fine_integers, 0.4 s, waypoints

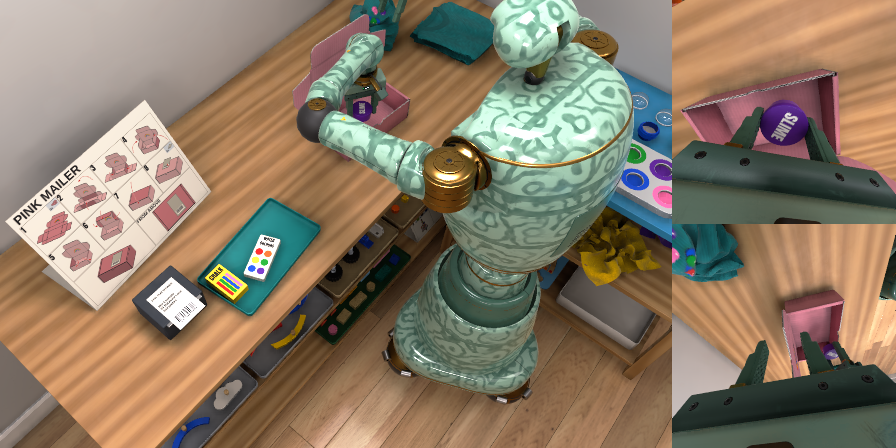R 616 -186 247, 1 31 -95, -100 1 -1, 45. L 497 35 114, -1 1 -100, 45 89 0, 56. Base. Camera -287 890 1341, 39 -38 -84, -69 -72 0
61599,-18604,24653,-20402,20577,3136,4537,49652,3468,11438,-7263,-30464,-45,5614,0,0,0

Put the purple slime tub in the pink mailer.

61603,-18638,24639,-20399,20573,3144,4537,50793,-410,10433,-7065,-30572,24,5364,1,3,4
